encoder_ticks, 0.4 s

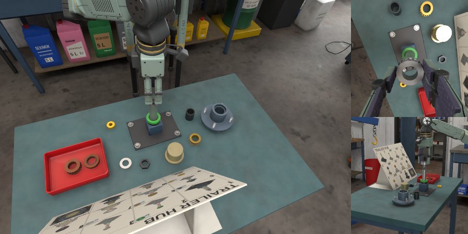R joints 57 112 -69 90 -66 110 -47, 704 -63 203, 0 0 -100, 100 -3 0, 44. Torso joints 607. Base. Camera 1107 -88 642, -57 14 -81, 15 99 7
2699,3326,1268,3071,1294,3298,1510,44,607,0,0,2048

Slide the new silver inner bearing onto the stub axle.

2704,3317,1263,3084,1289,3289,1514,34,607,0,0,2048
